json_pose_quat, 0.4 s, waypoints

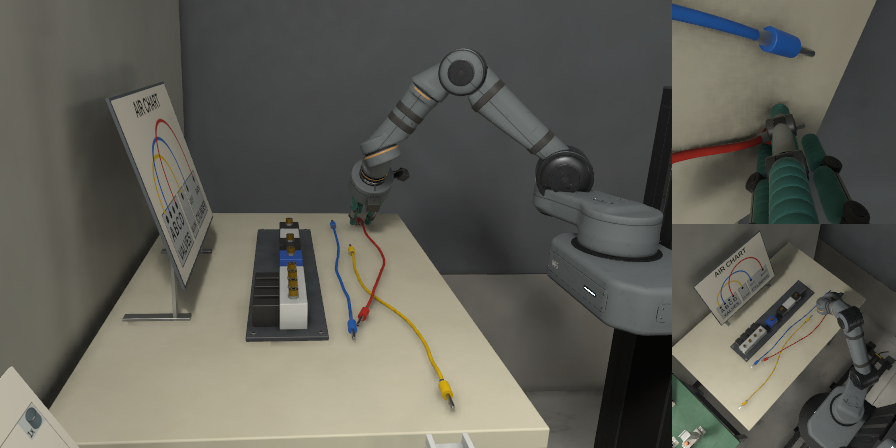R 459 -504 23, 2 -71 -71, 88 -32 35, 30. Camera 680 992 442, -10 -95 -28, -99 10 3
{"arm": {"position": [0.459, -0.504, 0.023], "rotation": [0.335, 0.792, 0.476, -0.186], "gripper": 0.030}}

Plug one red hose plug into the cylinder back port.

{"arm": {"position": [0.459, -0.508, 0.020], "rotation": [0.338, 0.790, 0.476, -0.187], "gripper": 0.000}}
